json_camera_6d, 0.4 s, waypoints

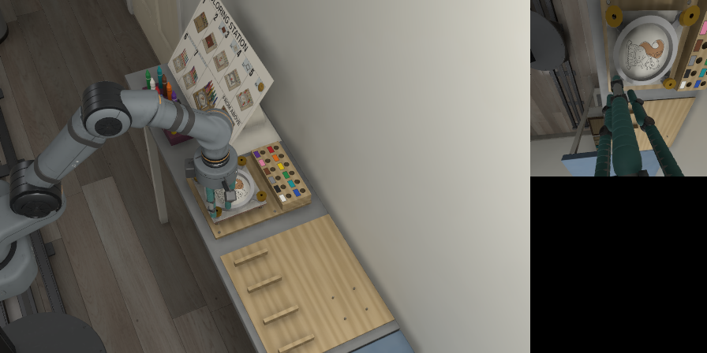R -119 72 1624, -3 59 81, 40 -74 55, 36. Base. Camera 2295, 4 -59 -81
{"arm": {"position": [-0.119, 0.072, 1.624], "rotation": [-0.917, -0.341, 0.207, 0.397, -0.736, 0.549], "gripper": 0.036}, "base": [0.000, 0.000, 0.000]}

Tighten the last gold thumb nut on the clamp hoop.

{"arm": {"position": [-0.120, 0.076, 1.626], "rotation": [-0.913, -0.348, 0.210, 0.405, -0.731, 0.549], "gripper": 0.036}, "base": [0.000, -0.001, 0.000]}
